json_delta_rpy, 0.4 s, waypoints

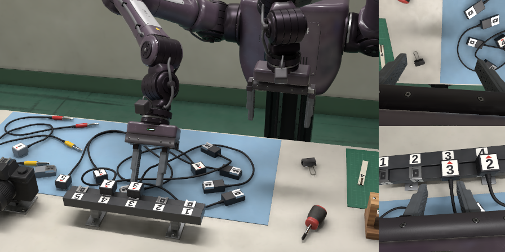R 660 -229 932, 66 4 -75, 5 -100 0, 46. L 511 27 1039, 0 0 -100, 0 -100 0, 110. Camera 1484 130 1633, -81 -25 -54, -28 96 -3

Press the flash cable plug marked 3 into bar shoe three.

{"right": {"position": {"x": 17.7, "y": 1.1, "z": 0.5}, "rotation": {"roll": 0.0, "pitch": -1.6, "yaw": -0.2}}, "left": {"position": {"x": -1.4, "y": -1.2, "z": 0.4}, "rotation": {"roll": -0.1, "pitch": -0.1, "yaw": 0.0}}}
